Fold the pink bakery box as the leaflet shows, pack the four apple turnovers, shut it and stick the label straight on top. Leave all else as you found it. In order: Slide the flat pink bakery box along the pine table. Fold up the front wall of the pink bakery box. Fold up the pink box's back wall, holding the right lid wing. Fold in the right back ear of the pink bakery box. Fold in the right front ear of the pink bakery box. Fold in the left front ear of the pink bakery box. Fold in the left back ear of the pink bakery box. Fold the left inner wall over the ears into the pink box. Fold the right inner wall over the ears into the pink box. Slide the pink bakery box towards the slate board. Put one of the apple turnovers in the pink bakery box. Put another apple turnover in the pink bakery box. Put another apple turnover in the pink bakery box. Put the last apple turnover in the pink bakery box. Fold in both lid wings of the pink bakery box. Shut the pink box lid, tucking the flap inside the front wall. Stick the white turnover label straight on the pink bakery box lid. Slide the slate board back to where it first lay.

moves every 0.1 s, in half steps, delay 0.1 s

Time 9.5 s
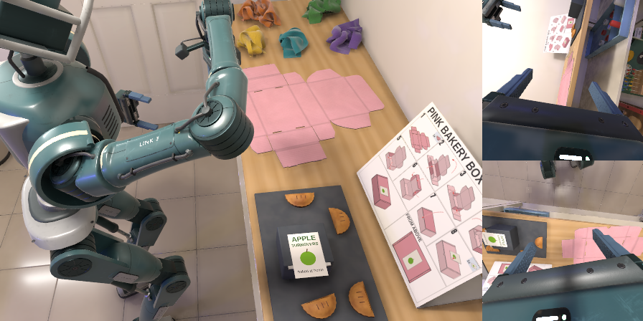C548 R486647438500600501458499591110e490604364 L423705490592500461500600500110e312688468

hold
hold
R497500504502502502500
R492504509505504505500
R485506516509506510500
R478506523512510512500e502504498
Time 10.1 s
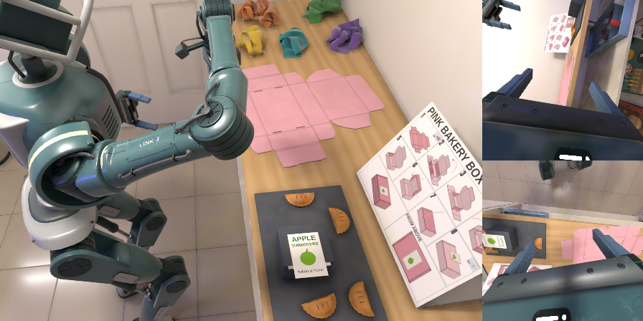C548 R485647439498600502459497591110e490604364 L422705490592500461500600500110e312688468

R471506529513514517500e502504498
R466508535517516521500e504510499
R458506542520520528500e505512497
R453500547523524532500e505512497
R450494552524528539500e505512497
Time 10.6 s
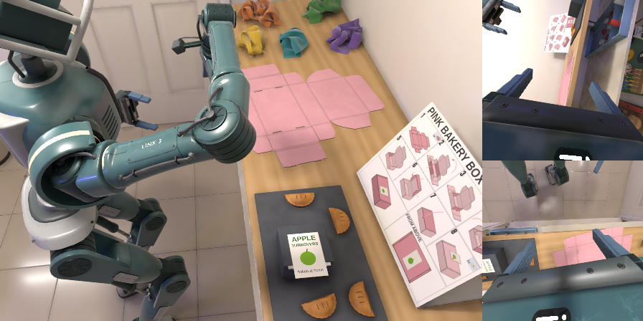C548 R478649447483597517473479594110e491606364 L422705490592500461500600500110e312688468

R448488556523534543500e507516497
R449480560522538550500e507518495
R451468563523542557500e507520495
R456460566520546562500e507522493
R465450565517550568500e507522495
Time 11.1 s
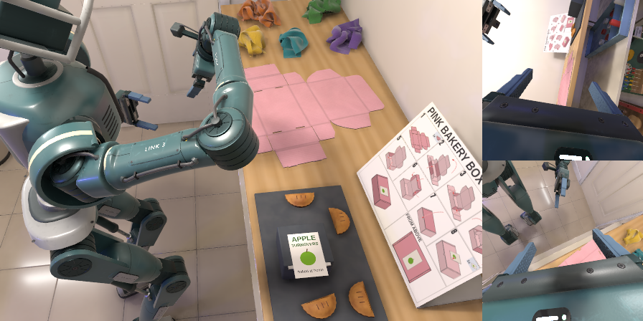C548 R465644462456578545516457589110e493610363 L422705490592500461500600500110e312688468

R479442565516552574500e507524493
R495436564513556579500
R512434561510556585500
R529434558507558590500
R548440551504558596500
